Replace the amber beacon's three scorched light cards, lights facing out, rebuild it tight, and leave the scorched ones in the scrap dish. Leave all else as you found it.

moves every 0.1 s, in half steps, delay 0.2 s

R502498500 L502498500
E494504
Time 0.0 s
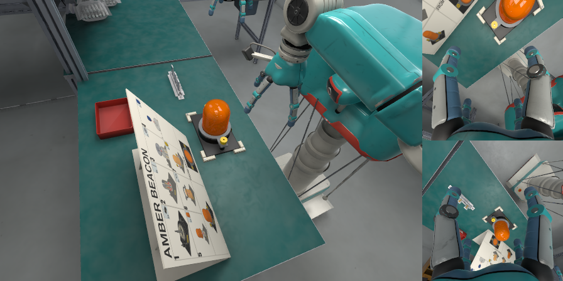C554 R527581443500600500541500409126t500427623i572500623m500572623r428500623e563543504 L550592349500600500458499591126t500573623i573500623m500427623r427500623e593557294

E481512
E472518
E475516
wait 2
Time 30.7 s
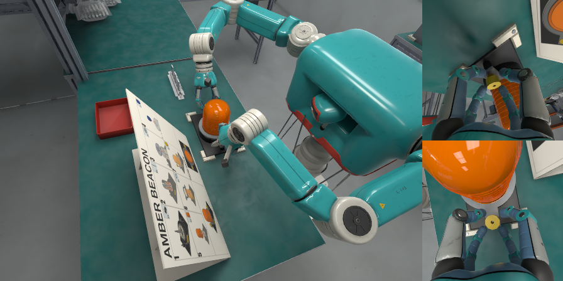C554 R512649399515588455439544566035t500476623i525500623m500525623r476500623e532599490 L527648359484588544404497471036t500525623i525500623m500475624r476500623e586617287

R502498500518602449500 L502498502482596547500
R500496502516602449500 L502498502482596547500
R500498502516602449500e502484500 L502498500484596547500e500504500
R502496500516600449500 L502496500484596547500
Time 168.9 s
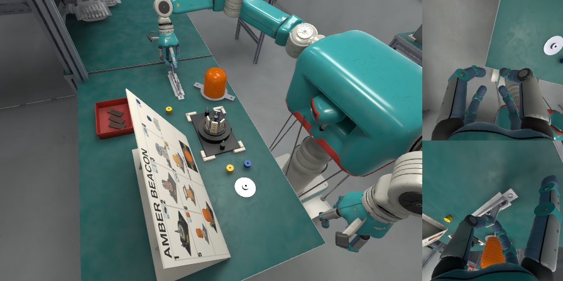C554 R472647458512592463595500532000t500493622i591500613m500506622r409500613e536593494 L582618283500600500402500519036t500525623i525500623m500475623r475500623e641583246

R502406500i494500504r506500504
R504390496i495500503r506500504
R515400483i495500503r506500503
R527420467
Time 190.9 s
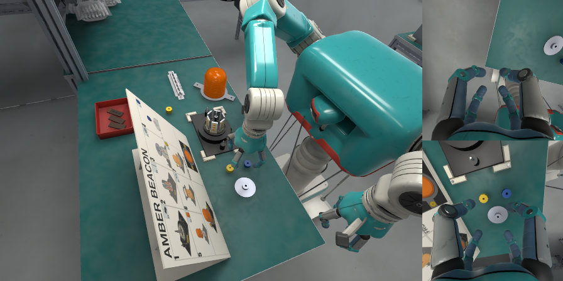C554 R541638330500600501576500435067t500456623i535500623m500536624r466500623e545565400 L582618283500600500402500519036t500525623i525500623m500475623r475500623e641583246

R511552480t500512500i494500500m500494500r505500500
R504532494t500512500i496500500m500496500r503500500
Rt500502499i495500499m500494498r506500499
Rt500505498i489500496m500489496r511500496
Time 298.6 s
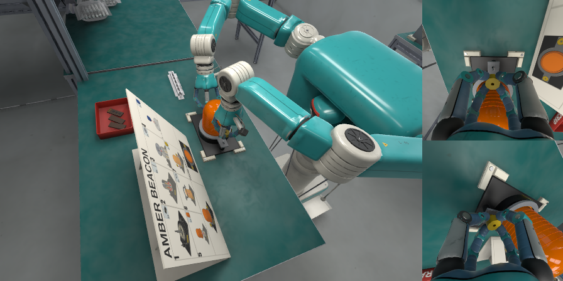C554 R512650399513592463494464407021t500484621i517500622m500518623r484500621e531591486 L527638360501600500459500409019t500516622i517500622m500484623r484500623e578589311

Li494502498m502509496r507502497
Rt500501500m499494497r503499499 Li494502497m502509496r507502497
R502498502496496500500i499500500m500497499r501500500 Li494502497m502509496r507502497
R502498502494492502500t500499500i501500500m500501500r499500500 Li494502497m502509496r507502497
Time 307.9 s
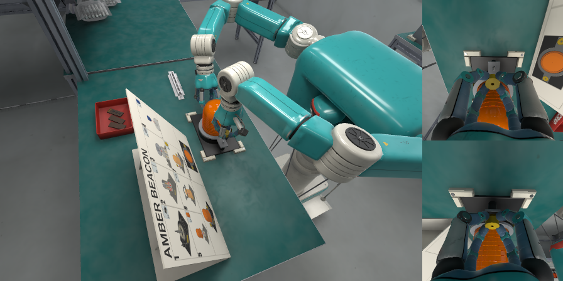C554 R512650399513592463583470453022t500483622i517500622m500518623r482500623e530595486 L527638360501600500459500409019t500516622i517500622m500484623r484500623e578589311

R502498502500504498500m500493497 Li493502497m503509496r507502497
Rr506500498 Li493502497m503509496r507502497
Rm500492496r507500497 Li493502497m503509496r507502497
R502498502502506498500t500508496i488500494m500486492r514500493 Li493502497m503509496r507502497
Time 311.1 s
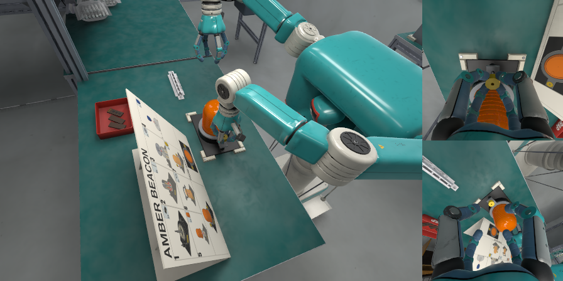C554 R513606419508597476544475414060t500463623i536500623m500536623r464500623e539578492 L526644360501600500459500409019t500516622i517500622m500484623r484500623e578592310

Li493502497m503509496r507502497
Li493502497m503509496r507502497
Li493502497m503509496r506502497
L502500500i493502497m503509496r506502497
L502504500i493502497m503509496r506502497
L502508500i493502497m503509496r507502497
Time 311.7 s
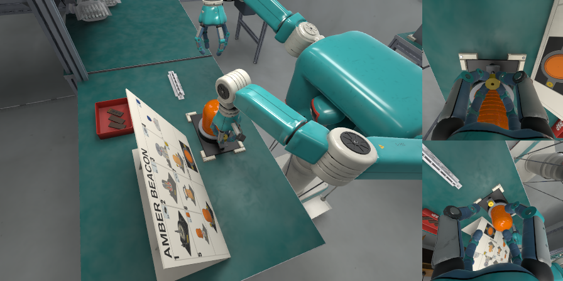C554 R513603419508597478547477415060t500463623i536500623m500536623r464500623e539577492 L526644360501600500459500409019t500516622i517500622m500484623r484500623e578592310

L502508502i493502497m503509496r507502497
L502508502i493502497m503509496r506502497
L502508500i493502497m503509496r506502497
L502508500i493502497m503509496r506502497
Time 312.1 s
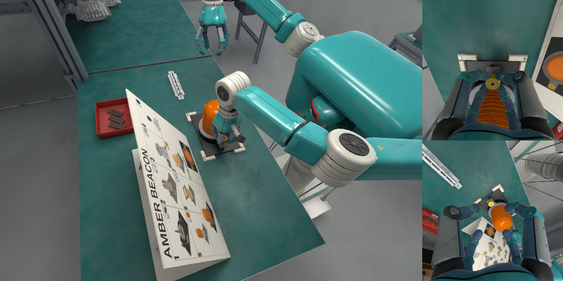C554 R513603419508597478547477415060t500463623i536500623m500536623r464500623e539577492 L526646360501600500459500409019t500516622i517500622m500484623r484500622e578593310

R502496502 L502508502i493502497m503509496r506502498
L500506500i493502497m503510495r507502497
R502498500 L502496500t500492496i491502496m503511494r509502496
Li491502496m503512494r509502496
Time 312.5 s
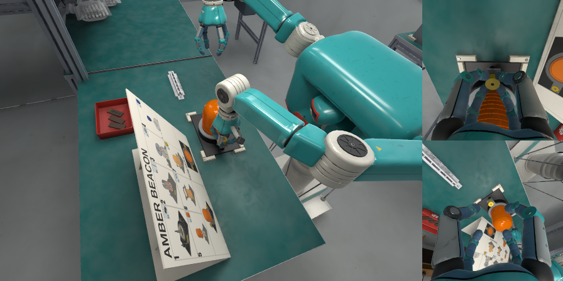C554 R513603420508597478547477415060t500463623i536500623m500536623r464500623e539577492 L526647360500600500459500409019t500516622i516500622m500484623r484500622e578594310

Li491502496m503512495r509502496
Li491502496m503512495r509502496
Li491502496m503512494r509502496
Li491502496m503512494r509502496
L500498500502500502500t500495498i494501498m502508497r506501498
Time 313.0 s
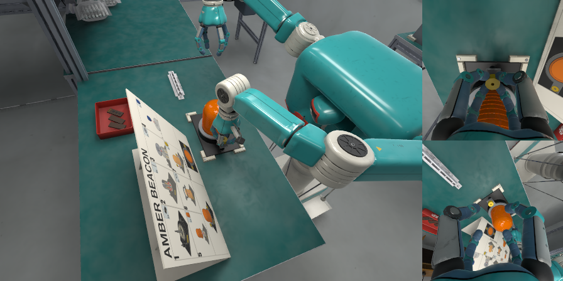C554 R513603419508597478547477415060t500463623i536500623m500536623r464500623e539577492 L526647360501600500459500409018t500516622i516500622m500484623r484500622e578594310

L502498498512502506500t500499499i499500499m500502499r501500499
L502498498522506509500t500500499i499500500m500500501r499500500
L502500498524514511500t500499500i499500500m500501500r501500500
L502500498524526513500t500499500i499500500m500501500r501500500
L502500498523544517500
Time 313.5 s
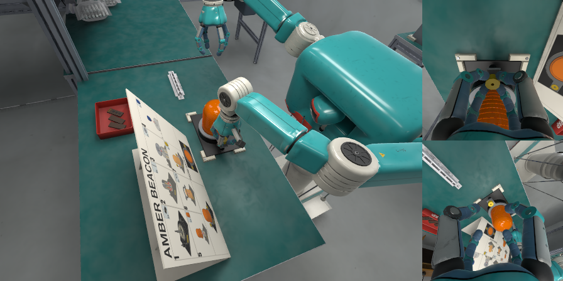C554 R513603419508597478547477415060t500463623i536500623m500536623r464500623e539577492 L526647360496599511455508411021t500517622i517500622m500483624r483500623e579596301

L502500498519564523500m500502499
L502500498515584533500r502500499
L502500498509600542500i498500499
L500500500499608542500m500503498
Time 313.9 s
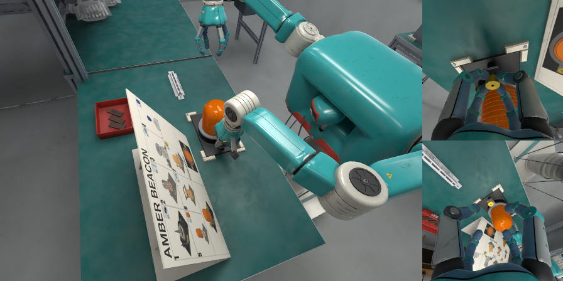C554 R513603419508597478547477415060t500463623i536500623m500536623r464500623e539577492 L526648359490595529424511436021t500517623i517500623m500483624r482500623e582601291

L500498500489608542500t500498499r504500498
L500498502485608543500i497500499
L500498500485608543500
L500498500485606543500t500497499m500504499r505500498
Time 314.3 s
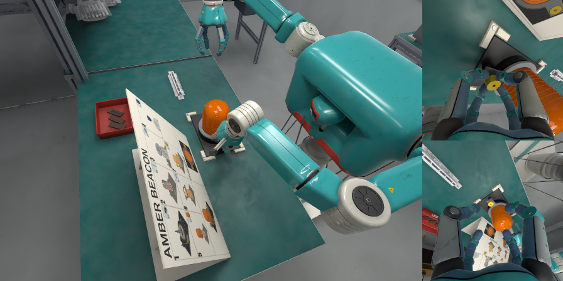C554 R513603419508597478547477415060t500463623i536500623m500536623r464500623e539577492 L526648359487592536402482509021t500517623i518500623m500483623r482500623e583605288

L500498500483608543500i496500499
L500498500483608543500r505500498
L500498502485608543500m500505499
L502498500485606543500i496500498r505500498
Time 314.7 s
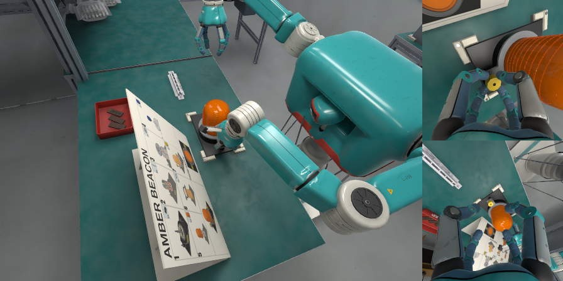C554 R513603419508597478547477415060t500463623i536500623m500536623r464500623e539577492 L526648359487592536447463576022t500517623i517500623m500482623r483500623e583606289

L502498500485606543500t500496498m500506498
L500498500485608543500
L500498500485608543500t500495498m500507498r505500499
L500498500485608543500
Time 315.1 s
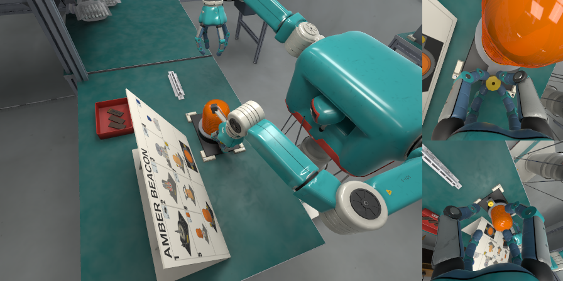C554 R513603419508597478547477415060t500463623i536500623m500536623r464500623e539577492 L526648359487592536528468591022t500517623i517500623m500482624r484500622e583607288

L500498500485608543500
L500500502485606543500i495500497m500507497
L500500502486606545500i494500497
L500500502486608545500i493500497
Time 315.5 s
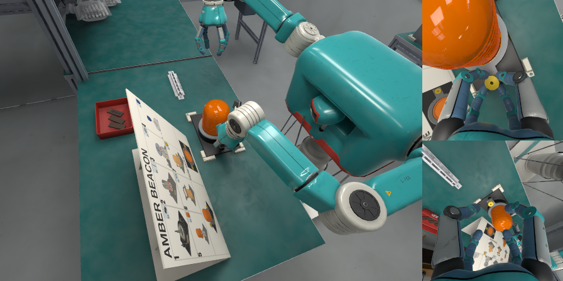C554 R513603419508597478547477415060t500463623i536500623m500536623r464500623e539577492 L526647359487592537590496543020t500517623i518500623m500483624r484500622e583607288

L500500502485602541500t500496498i493500497m500507496
L500500502487586534500
L500500502491562524500i492500497
L500500502494532514500i492500497m500508496
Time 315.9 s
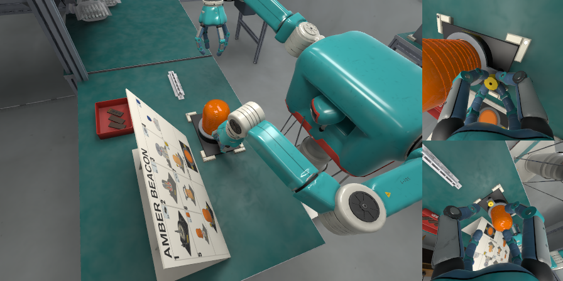C554 R513603419508597478547477415060t500463623i536500623m500536623r464500623e539577492 L526648359487592537591526469019t500516622i518500623m500483624r483500622e583608288

L500500502498510506500
Lm500509495
Lr506500498
L500498500500500500500t500497500i492500497
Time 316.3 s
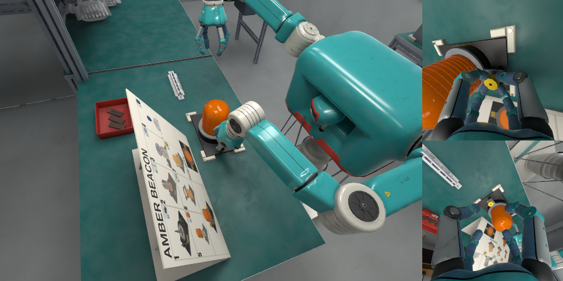C554 R513603419508597478547477415060t500463623i536500623m500536623r464500623e539577492 L526648359486592537580532449019t500515621i517500622m500483624r483500623e583608288

Li492500496
Lm500510495
hold
L502498500500500500500r506500497
Li491500496m500511494
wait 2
L500498502504496502500t500500499i493500496m500510494r504500497
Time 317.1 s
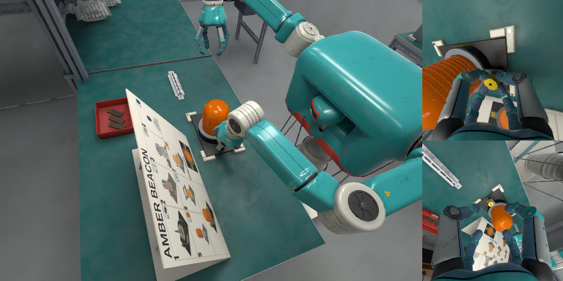C554 R513603419508597478547477415060t500463623i536500623m500536623r464500623e539577492 L526648359487592536580531449020t500516622i517500622m500482623r483500623e583608289

L500500502508492500500t500507500i500500497m500502495r498500498
L500500500512486500500t500508500i502500498m500501495r496500498
L500500500512482496500t500508501i503500499m500499496r494500499
L502498498514472490500i504500500m500498498r494500500
L502498500513458484500t500505501i504500501m500497500r495500502
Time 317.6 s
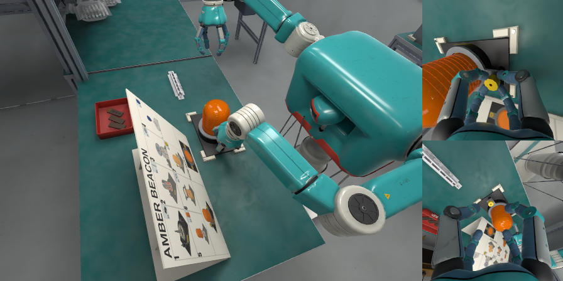C554 R513603419508597478547477415060t500463623i536500623m500536623r464500623e539577492 L526648359485590541584533457026t500521622i519500621m500482620r481500621e584610286

L502498500515436471500t500503501i505500502m500497501
L502498500517416461500t500500501m500496503
L502500500518404453500t500499500i502500502m500496503r498500502
L502500502518400449500m500497503
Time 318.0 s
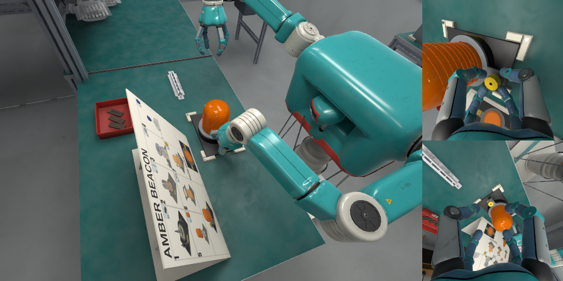C554 R513603419508597478547477415060t500463623i536500623m500536623r464500623e539577492 L526648359484588544598520496034t500526623i524500622m500479620r477500622e585611285

L502498502518396447500
L502496502518394449500
L500496500518396449500
L500496502520396449500
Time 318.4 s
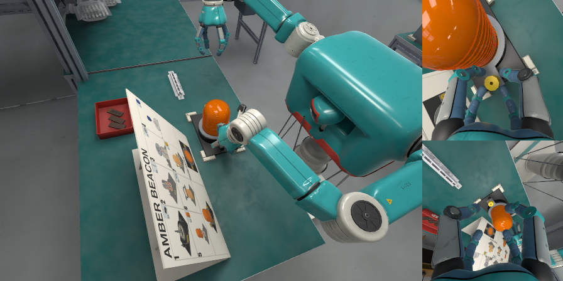C554 R513603419508597478547477415060t500463623i536500623m500536623r464500623e539577492 L526648359484588544574482564037t500525623i525500623m500475623r474500624e585610285

L502498504520396449500r502500499
L504498502518396449500
L502498502518394447500
L500496502518394447500
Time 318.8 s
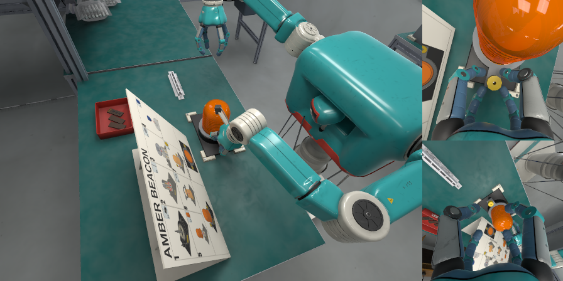C554 R513603419508597478547477415060t500463623i536500623m500536623r464500623e539577492 L526648359484588544499455589037t500525623i525500623m500475623r475500623e585609285

L500496500518396449500
L502496500518396449500
L502496502520396449500
L502498504520396449500
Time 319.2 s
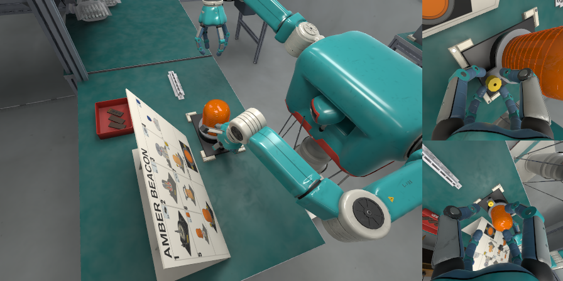C554 R513603419508597478547477415060t500463623i536500623m500536623r464500623e539577492 L526648359484589543423461551038t500525623i525500623m500474624r476500623e585608285

L502498502518396449500
L502500502518394447500e500486500
L500498500518394447500
L500496500518396449500r499500501
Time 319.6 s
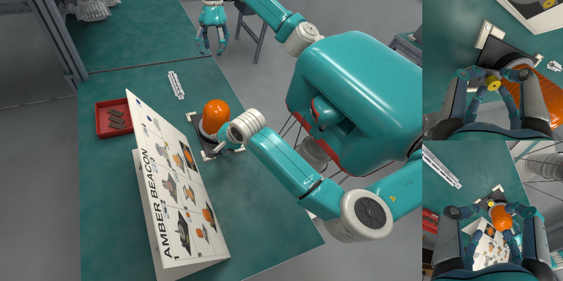C554 R513603419508597478547477415060t500463623i536500623m500536623r464500623e539577492 L526648359484588544403495476037t500525623i525500623m500475623r476500623e585606285

L502498500518396449500
L502496502520396449500
L502496504520396449500
L502498502518398449500
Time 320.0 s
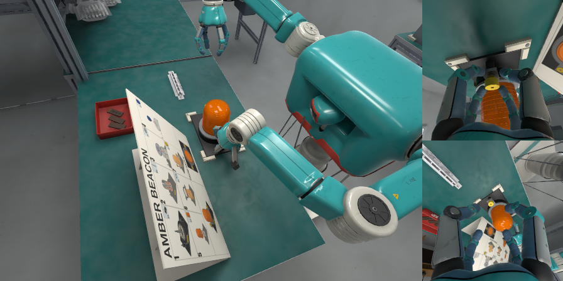C554 R513603419508597478547477415060t500463623i536500623m500536623r464500623e539577492 L526648359484588544452532418037t500525623i526500624m500475623r475500623e585604284

L502498500515414457500
L500496500511434468500
L502498502505464482500
L502498502
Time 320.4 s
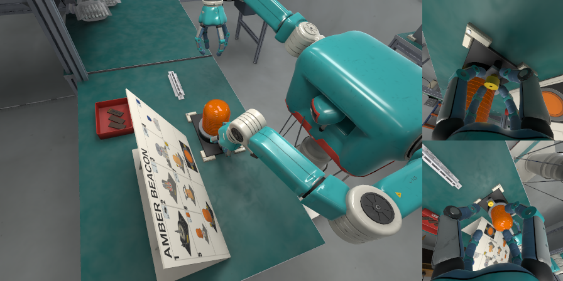C554 R513603419508597478547477415060t500463623i536500623m500536623r464500623e539577492 L526648359484588544525547415036t500525623i525500623m500476623r475500624e585602284

hold
hold
L500496500
hold
hold
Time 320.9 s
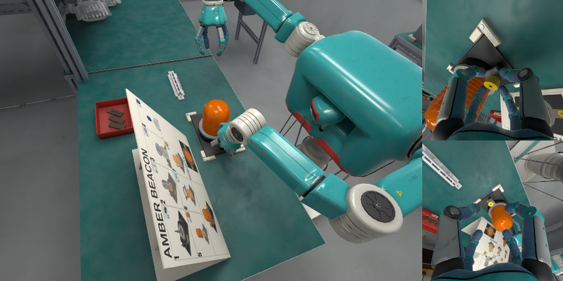C554 R513603419508597478547477415060t500463623i536500623m500536623r464500623e539577492 L526648359484588544536547419036t500525623i525500623m500476623r475500624e585602284

hold
L502496500496504502500t500496500i494500500m500505500r506500500
L504496500492510504500
L504496500490518506500t500496501i494500500m500505500r506500500
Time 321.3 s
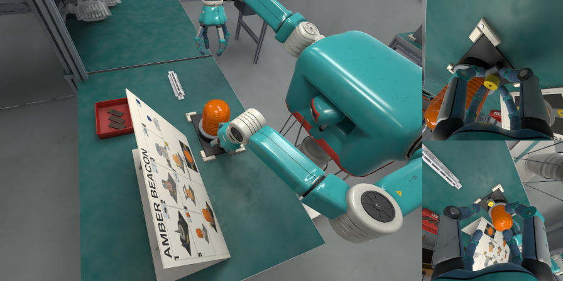C554 R513603419508597478547477415060t500463623i536500623m500536623r464500623e539577492 L526648359484589543535546418035t500524623i524500623m500476623r476500624e585602285

L502496500488526508500t500496501m500504500
L502496500486540512500t500497499i495500498m500505498r505500498
L502496500485556521500t500496498i493500497m500508497r508500497
L502496500485576531500t500499500i499500500m500502500r500500499
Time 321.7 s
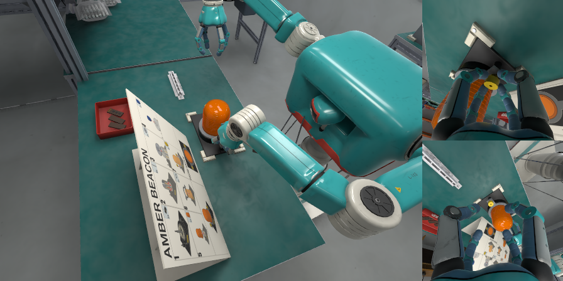C554 R513603419508597478547477415060t500463623i536500623m500536623r464500623e539577492 L526648359487591539515540410026t500519623i518500623m500480624r482500623e584601287

L502496500485594537500i501500501m500502500r499500501
L502496500485604541500t500499499i497500499m500504498r504500498
L502498500485604543500t500496498i493500497m500508496r508500497
L502498500485604543500t500498498i495500497m500506497r507500497
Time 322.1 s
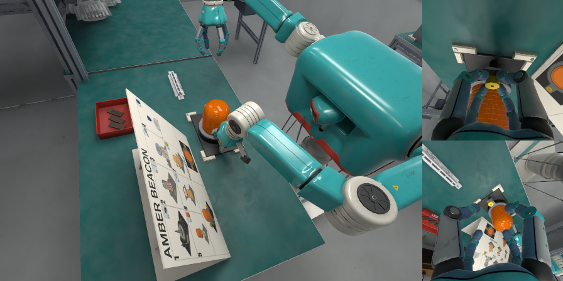C554 R513603419508597478547477415060t500463623i536500623m500536623r464500623e539577492 L526648359487592537448526419024t500518623i518500623m500481624r481500624e583602288

L502498500483604543500t500498499i495500498m500506498r508500497
L502498500483606543500t500498499i495500498
L502498500485606543500r509500496
L502498500485606541500
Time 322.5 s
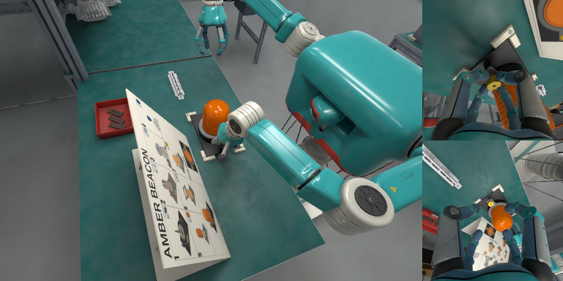C554 R513603419508597478547477415060t500463623i536500623m500536623r464500623e539577492 L526648359487592536402494479021t500517622i516500622m500483622r481500624e583603288

L502498500485606541500m500504499
L502498500485606543500t500497499m500503499
L502498500485604543500i496500499m500501500r508500497
L502498500485604543500t500496498i496501498
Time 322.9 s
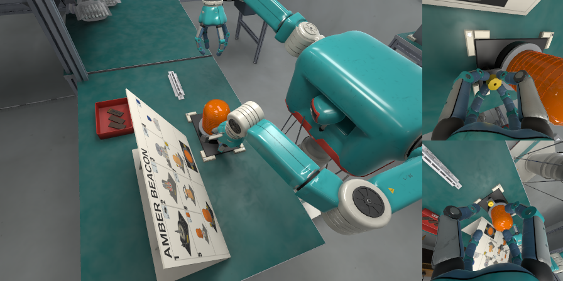C554 R513603419508597478547477415060t500463623i536500623m500536623r464500623e539577492 L526648359487592537422468554021t500518623i516500622m500484622r482500623e583605288

L502498500485606543500t500495498i496501498m500501500r507501497
L502498500485606543500i495501498r506501498
L502498500483606543500i495501498m500502499r505501498
L502498500483606543500i494502497r504502498
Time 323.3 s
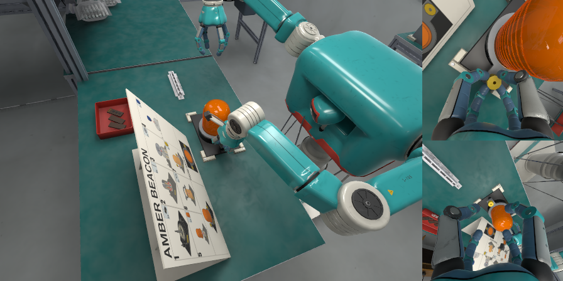C554 R513603419508597478547477415060t500463623i536500623m500536623r464500623e539577492 L526648359487592537494462592022t500519623i517500623m500484622r484500622e583606288

L502498500485604541500t500494497i493502497r504502499
L502498500485606541500i493502496r503502499
L502498500485606543500i492502496r503502500
L502498500485606543500i492502496m501503499r502502500
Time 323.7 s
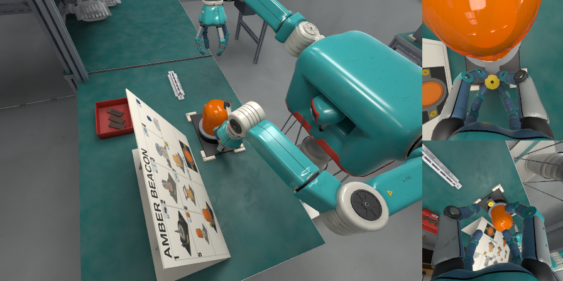C554 R513603419508597478547477415060t500463623i536500623m500536623r464500623e539577492 L526648359487592536570483570021t500518622i519500624m500483622r485500621e583607288

L502496500485604541500i491502496m501503499r502502500
L502496500485606541500t500497499i491502496m501503499r502502500
L502498500487604540500i491502496m501504499r503502500
L502498500489588536500t500499500i493501497m502502499r501501500
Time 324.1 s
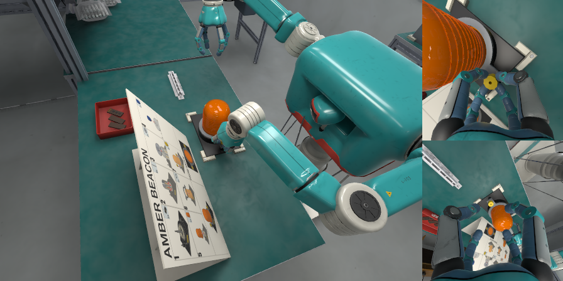C554 R513603419508597478547477415060t500463623i536500623m500536623r464500623e539577492 L526648359487592537599514500020t500516621i519500624m500483623r485500622e583607288

L502498502491566528500i492501496m502504498r502501499
L502498502495538516500i490501496m502505498r503501499
Li491501496m502505498r502501499
L502498500i492501497m502506498r503501499
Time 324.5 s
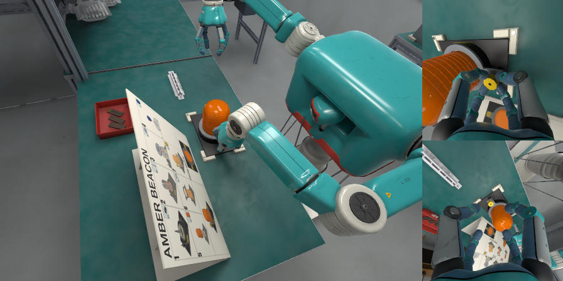C554 R513603419508597478547477415060t500463623i536500623m500536623r464500623e539577492 L526648359486592537582532452021t500516621i518500623m500481623r484500623e584608288

Li494501498m502504498r502501499
Lt501500500i496501498m501503498r502501499
L502498500502496500500i498500499m500501499r501500500
L502498500506492500500t500501500i501500500m500499500r499500500
L502498500510488498500t500502500i502500500m500498500r498500500
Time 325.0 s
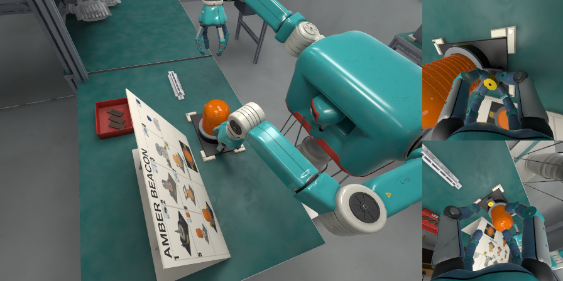C554 R513603419508597478547477415060t500463623i536500623m500536623r464500623e539577492 L526648359486592538582532453022t500516621i518500623m500481623r483500623e584608288

L502498500512482496500t500504500i503500500m500497500r496500500
L502498500512472490500t500505500i504500500m500496500r495500500
L500496500513458484500t500505501i504500500m500496500r494500500
L500496500515436471500t500504501
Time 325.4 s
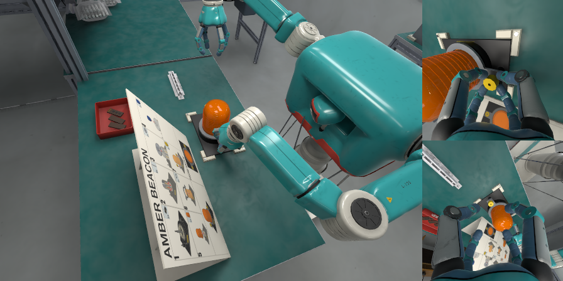C554 R513603419508597478547477415060t500463623i536500623m500536623r464500623e539577492 L527648359485589543589531467028t500520622i521500623m500478623r480500623e585610285

L502498500517416459500t500503501i502500500r495500500
L502498500518404453500t500502501r496500501
L502498500518400451500r498500501
L502496500518398449500i501500500
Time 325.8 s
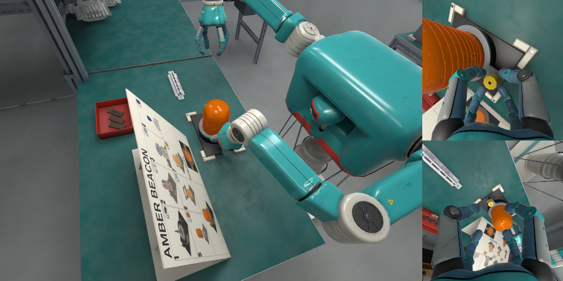C554 R513603419508597478547477415060t500463623i536500623m500536623r464500623e539577492 L526648359484588544597505525035t500524623i524500623m500475623r475500623e585610284

L502496502518394447500r501500500
L500498502518394449500
L500498502520396449500
L502496500520396449500
